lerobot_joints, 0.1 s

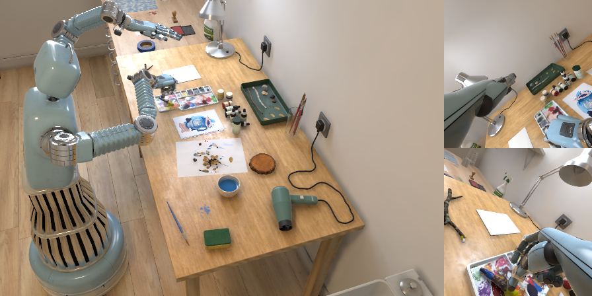R joints 92 4 -62 75 33 -69 55, 575 303 816, 0 0 -100, 82 57 0, 32, tips 16 65 127, 26 113 127, 7 114 127, -9 64 71, -21 61 63. L joints 45 98 8 114 86 -81 36, 537 325 1062, 0 0 -100, -100 1 0, 54, tips 57 -140 60, 29 -204 87, 5 -218 92, -20 -206 88, -44 -175 77. Torso joints 228. Camera 285 -1322 2117, 24 66 -72, 95 -31 3
{"right_j1.pos": 92.2, "right_j2.pos": 3.7, "right_j3.pos": -61.7, "right_j4.pos": 75.1, "right_j5.pos": 33.1, "right_j6.pos": -69.1, "right_j7.pos": 54.7, "right_grip.pos": 30, "right_thumb_x.pos": 16.0, "right_thumb_y.pos": 64.7, "right_thumb_z.pos": 126.6, "right_index_x.pos": 25.6, "right_index_y.pos": 113.3, "right_index_z.pos": 127.0, "right_middle_x.pos": 6.6, "right_middle_y.pos": 113.8, "right_middle_z.pos": 127.2, "right_ring_x.pos": -9.4, "right_ring_y.pos": 63.5, "right_ring_z.pos": 70.9, "right_little_x.pos": -20.6, "right_little_y.pos": 60.6, "right_little_z.pos": 62.6, "left_j1.pos": 45.4, "left_j2.pos": 98.3, "left_j3.pos": 7.9, "left_j4.pos": 113.6, "left_j5.pos": 86.1, "left_j6.pos": -81.0, "left_j7.pos": 36.2, "left_grip.pos": 50, "left_thumb_x.pos": 56.9, "left_thumb_y.pos": -140.4, "left_thumb_z.pos": 60.4, "left_index_x.pos": 29.0, "left_index_y.pos": -204.3, "left_index_z.pos": 87.0, "left_middle_x.pos": 4.6, "left_middle_y.pos": -218.1, "left_middle_z.pos": 91.7, "left_ring_x.pos": -19.7, "left_ring_y.pos": -206.0, "left_ring_z.pos": 88.0, "left_little_x.pos": -44.3, "left_little_y.pos": -175.3, "left_little_z.pos": 76.8, "t1.pos": 227.8}

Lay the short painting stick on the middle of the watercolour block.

{"right_j1.pos": 91.5, "right_j2.pos": 2.9, "right_j3.pos": -62.3, "right_j4.pos": 74.5, "right_j5.pos": 31.9, "right_j6.pos": -68.9, "right_j7.pos": 55.6, "right_grip.pos": 30, "right_thumb_x.pos": 16.2, "right_thumb_y.pos": 65.2, "right_thumb_z.pos": 126.7, "right_index_x.pos": 25.6, "right_index_y.pos": 113.5, "right_index_z.pos": 127.0, "right_middle_x.pos": 6.6, "right_middle_y.pos": 114.3, "right_middle_z.pos": 127.1, "right_ring_x.pos": -9.5, "right_ring_y.pos": 63.4, "right_ring_z.pos": 71.1, "right_little_x.pos": -19.8, "right_little_y.pos": 60.7, "right_little_z.pos": 62.8, "left_j1.pos": 45.4, "left_j2.pos": 98.3, "left_j3.pos": 7.9, "left_j4.pos": 113.6, "left_j5.pos": 86.1, "left_j6.pos": -81.0, "left_j7.pos": 36.2, "left_grip.pos": 50, "left_thumb_x.pos": 57.3, "left_thumb_y.pos": -140.4, "left_thumb_z.pos": 61.1, "left_index_x.pos": 29.2, "left_index_y.pos": -203.7, "left_index_z.pos": 86.5, "left_middle_x.pos": 4.7, "left_middle_y.pos": -217.4, "left_middle_z.pos": 92.4, "left_ring_x.pos": -19.9, "left_ring_y.pos": -206.1, "left_ring_z.pos": 88.0, "left_little_x.pos": -44.4, "left_little_y.pos": -175.2, "left_little_z.pos": 76.9, "t1.pos": 227.8}
